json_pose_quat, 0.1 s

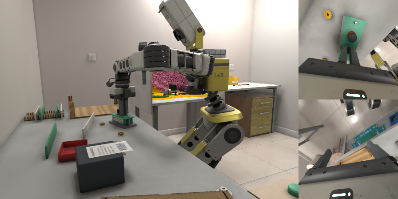R 309 -171 915, 0 0 -100, 0 100 0, 110. L 402 189 802, 0 0 -100, -77 -64 0, 9. Base. Camera 284 1124 1022, 0 -99 -17, -100 1 -2
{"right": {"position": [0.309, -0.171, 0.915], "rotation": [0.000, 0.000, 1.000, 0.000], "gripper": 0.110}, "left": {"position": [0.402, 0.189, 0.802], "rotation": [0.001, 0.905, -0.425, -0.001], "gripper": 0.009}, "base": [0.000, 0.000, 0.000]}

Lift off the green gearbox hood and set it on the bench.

{"right": {"position": [0.310, -0.171, 0.915]}, "left": {"position": [0.402, 0.189, 0.807], "gripper": 0.007}}
